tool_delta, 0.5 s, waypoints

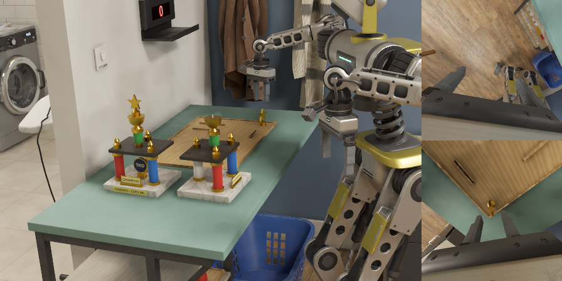R 165 675 2351, 0 100 -1, -68 0 74, 40. L 274 563 1386, 0 100 0, -26 0 96, 110. Base. Camera 793, -2 34 94, 100 5 0

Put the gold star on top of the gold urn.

R498498596499499499500 L500500500 B500500500
